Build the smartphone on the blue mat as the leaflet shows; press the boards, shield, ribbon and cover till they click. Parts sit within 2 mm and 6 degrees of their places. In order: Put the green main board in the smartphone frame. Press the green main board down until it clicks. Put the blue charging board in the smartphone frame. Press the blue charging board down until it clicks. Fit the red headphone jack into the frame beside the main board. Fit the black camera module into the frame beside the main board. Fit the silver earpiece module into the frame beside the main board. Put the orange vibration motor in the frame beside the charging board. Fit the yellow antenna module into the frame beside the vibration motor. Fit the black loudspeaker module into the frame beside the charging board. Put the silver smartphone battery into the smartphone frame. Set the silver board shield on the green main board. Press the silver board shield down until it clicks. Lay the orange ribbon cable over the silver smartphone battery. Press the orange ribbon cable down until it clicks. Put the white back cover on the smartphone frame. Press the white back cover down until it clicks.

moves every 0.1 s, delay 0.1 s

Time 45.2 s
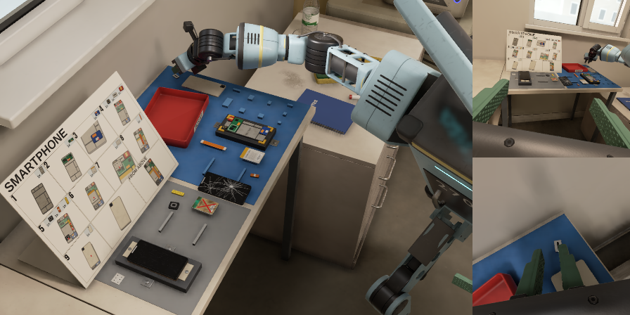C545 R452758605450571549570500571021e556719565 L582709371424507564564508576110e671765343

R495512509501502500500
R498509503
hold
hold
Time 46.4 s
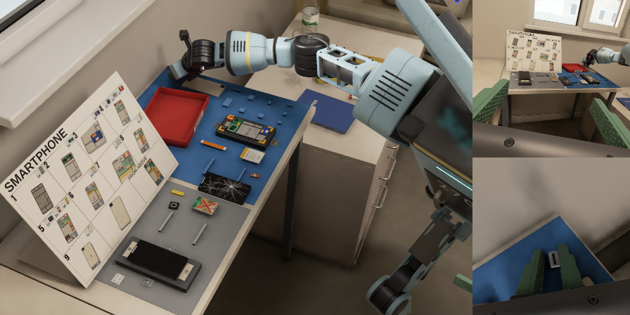C545 R448768610452570553575500567020e548719562 L582709371424506564565508576110e671765343

R501503501
R501499501
R501498500
hold
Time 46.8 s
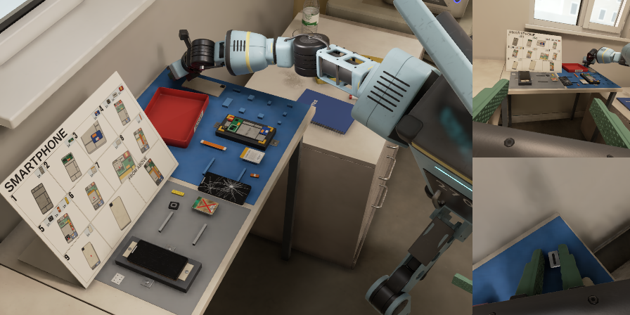C545 R448768610453571553575500567021e549719562 L582709371424507564564508576110e671765343

hold
R500500500500500500491
hold
hold
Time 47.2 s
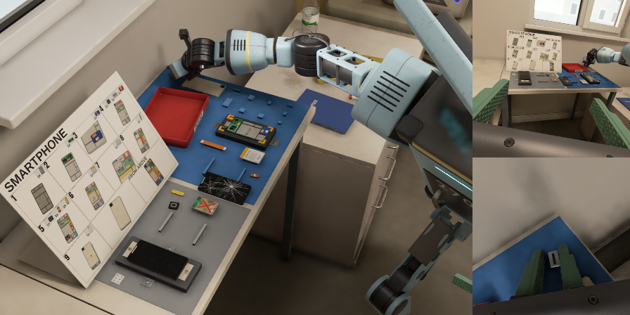C545 R449768610453571553575500567014e549719562 L582709371424507564565508576110e671765343

hold
R500499500
R500491500500497500500
R501483498500492500500
R504480494500487500500
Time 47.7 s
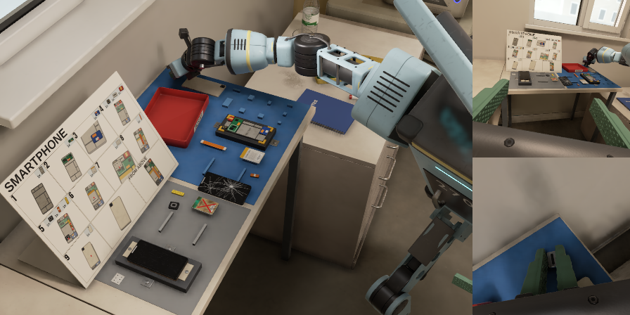C545 R448766610452571552573500568013e550718562 L582709371424507564565508576110e671765343

R507481490500484500500
R510486485500482500500
R511491481500482501500
R513495478500482501500
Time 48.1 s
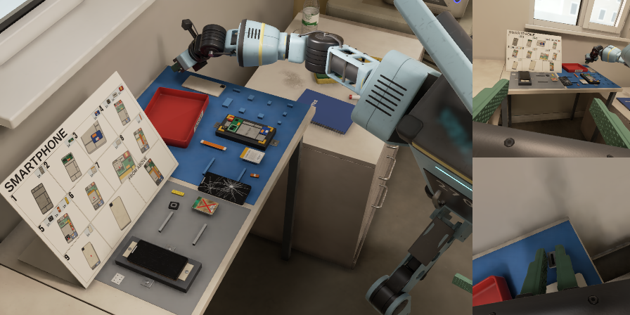C545 R451759606442571540557500582013e559720566 L582709371424507564565508576110e671765343

R513499478499482500500
R514501478499481500500
R514500478500481500500
R514500478500482500500
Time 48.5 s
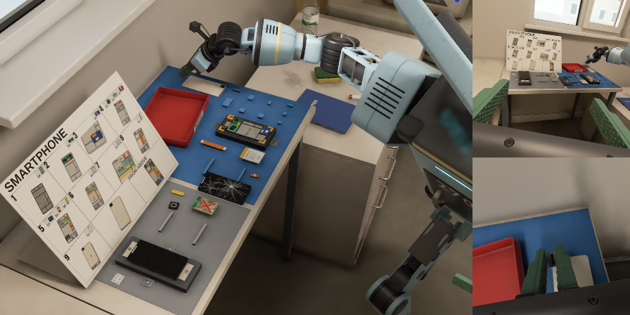C545 R457757596433571523532500595013e570724569 L582709371424507564565508576110e671765343

R513500477500482500500
R514500478500481500500
R514500478500481500500
R514501478499482500500
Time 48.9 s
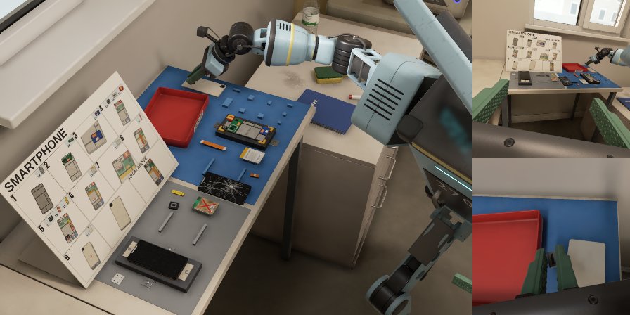C545 R463757587429570504505499600013e578726570 L582709371424507564565508576110e671765343

R514501477499482500500
R514500478500482500500
R514500478500481500500
R515500478500481500500
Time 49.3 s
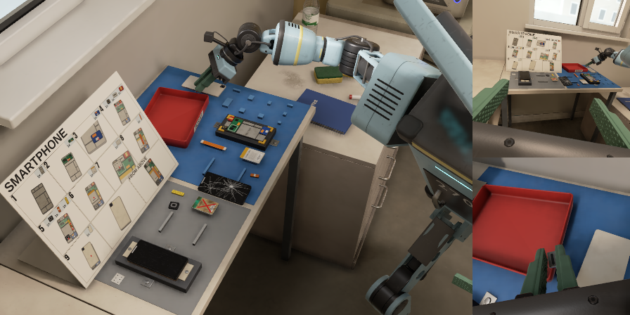C545 R469757577431570485478500598013e583728570 L582709371424507564565508576110e671765343

R515500478500482500500
R515500478500482500500
R514500478500482500500
R514500478500482499500
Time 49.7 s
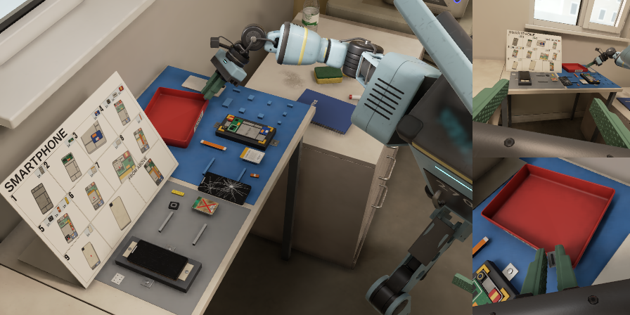C545 R476757568437570467453499588013e586729570 L582709371424507564565508576110e671765343

R515500478500481499500
R515500478499481500500
R515500479499482500500
R515501479500482500500
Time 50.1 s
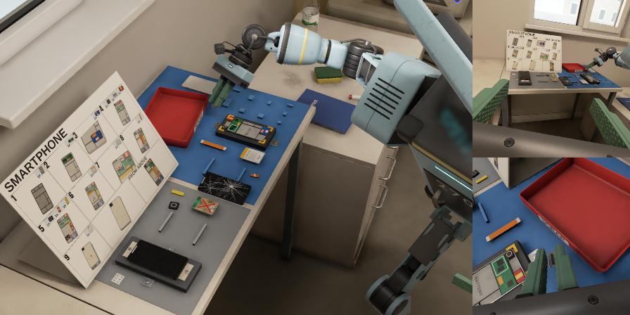C545 R482757558449571451430500572013e586730569 L582709371424507564565508576110e671765343

R515501478500482500500
R514503479500482500500
R513505481500483500500
R509507487500489499500
